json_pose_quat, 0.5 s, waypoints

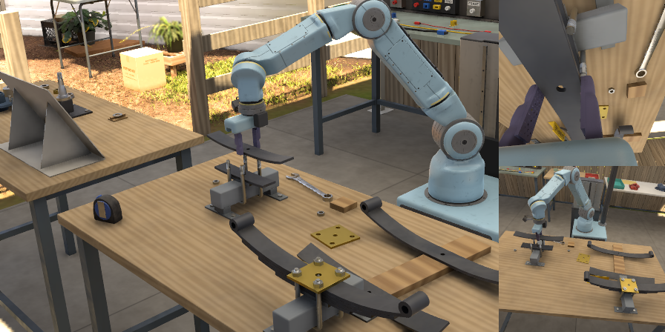R 521 -291 161, -1 0 -100, -100 1 1, 44. Camera 1645 1115 824, -57 -73 -37, -77 64 -7
{"arm": {"position": [0.521, -0.291, 0.161], "rotation": [0.001, 0.703, -0.711, -0.004], "gripper": 0.044}}

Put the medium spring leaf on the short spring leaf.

{"arm": {"position": [0.527, -0.308, 0.153], "rotation": [0.001, 0.704, -0.710, 0.000], "gripper": 0.034}}
